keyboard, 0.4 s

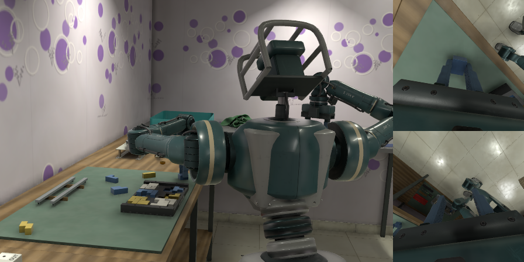R 450 278 1581, 0 100 -1, 77 0 -64, 57. L -36 462 1701, 0 100 0, 37 0 -93, 28. Base. Camera 499, 1 17 99, 100 -3 0

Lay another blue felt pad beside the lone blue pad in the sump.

L> a9 r28 s38 e6 x4
